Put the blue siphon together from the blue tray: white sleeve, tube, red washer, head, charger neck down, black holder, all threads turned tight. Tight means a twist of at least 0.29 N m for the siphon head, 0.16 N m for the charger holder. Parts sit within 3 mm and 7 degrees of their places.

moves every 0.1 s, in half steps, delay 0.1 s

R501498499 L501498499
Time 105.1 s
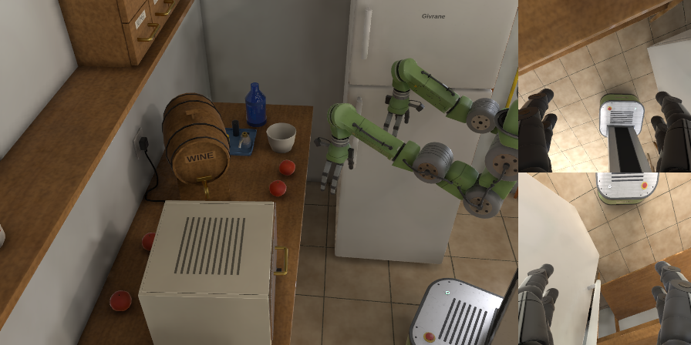C541 R621794646500600500447500415126t518426647i518574647m482574647r482426647e684758611 L557794579500600500553500585126t518574647i518426647m482426647r482574647e621748538

R501494499 L503494500
R501484499e499486501 L503484500e499486501
R503470500e499472501 L501470499e499472501
R503456500e499460501 L501456499e497458500
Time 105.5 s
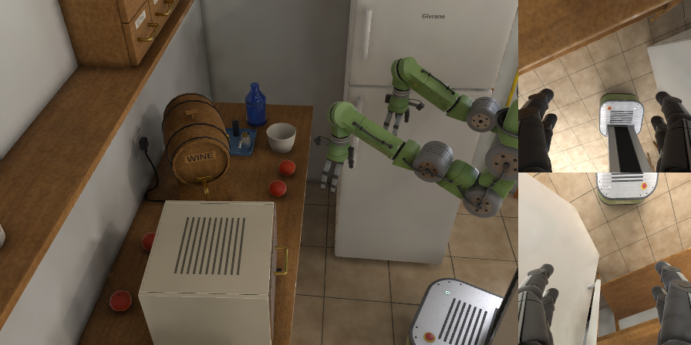C541 R620792646500600500447500415126t518426647i518574647m482574647r482426647e684757611 L557792579500600500553500585126t518574647i518426647m482426647r482574647e621746538

R504446498e496452502 L503446497e496450502
R503446497e496452502 L504446498e497450503
R501452499e496454502 L501452499e499454501
R501454499e496456502 L501454499e497456503
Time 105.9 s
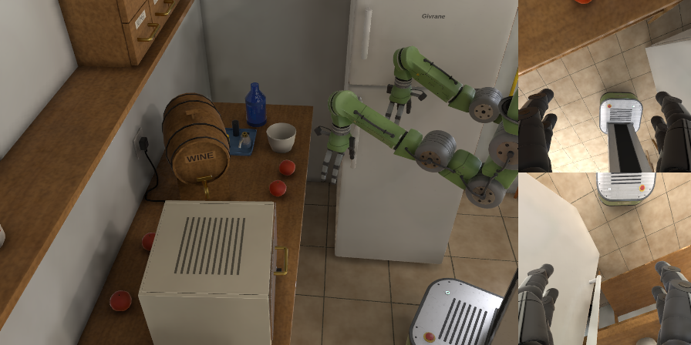C541 R621782646500600500447500415126t518426647i518574647m482574647r482426647e684747611 L557781579500600500553500585126t518574647i518426647m482426647r482574647e621737538

R501456499e499456501 L501454499e497456503
R501454499e499456501 L501452499e499454501
R503454500e499456501 L503454500e499454501
R503454500e499456501 L503456500e499456501
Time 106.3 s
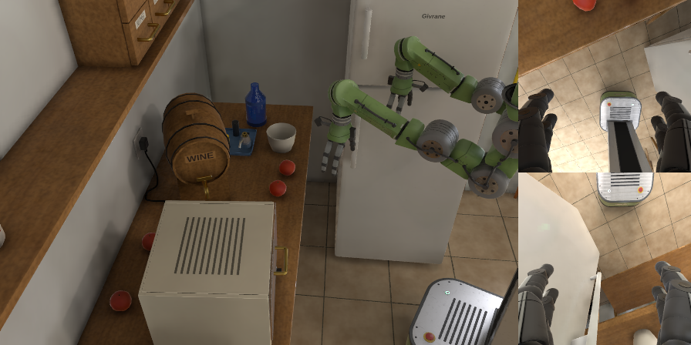C541 R620772646500600500447500415126t518426647i518574647m482574647r482426647e684738611 L557772579500600500553500585126t518574647i518426647m482426647r482574647e620727538

R501456499e499456501 L504456498e499458501
R501456499e497456500 L503456497e499458501
R501464499e499462501 L501464499e499462501
R504478498e500476500 L501478499e499474501
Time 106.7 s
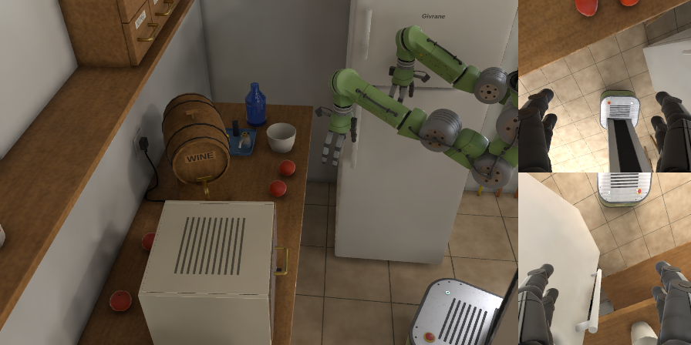C541 R620763646500600500447500415126t518426647i518574647m482574647r482426647e684728611 L557763579500600500553500585126t518574647i518426647m482426647r482574647e621718538

hold
hold
hold
hold
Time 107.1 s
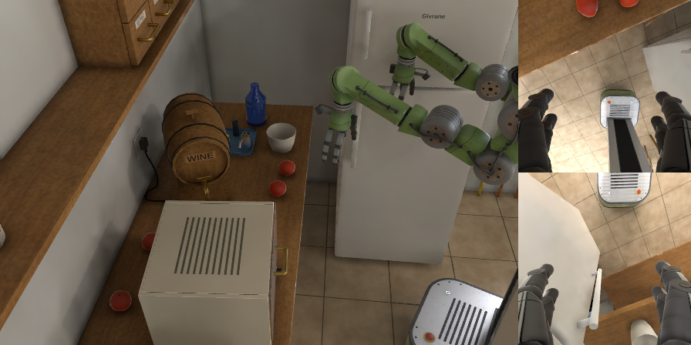C541 R621762646500600500447500415126t518426647i518574647m482574647r482426647e684726611 L557762579500600500553500585126t518574647i518426647m482426647r482574647e621715538

R501498499
E507503
E530513
E562526
E589537
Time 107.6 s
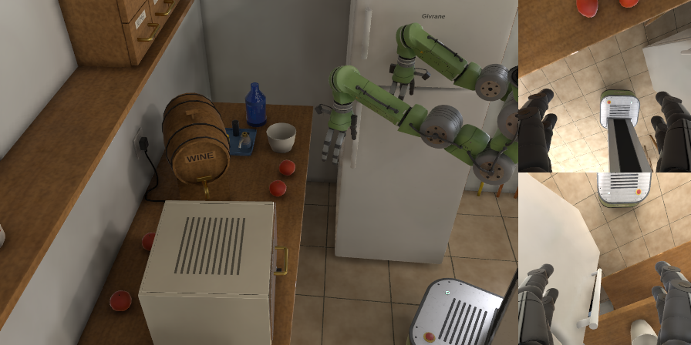C541 R621762646500600500447500415126t518426647i518574647m482574647r482426647e684725611 L557761579500600500553500585126t518574647i518426647m482426647r482574647e621715538

E599541
E586536
E556524
hold
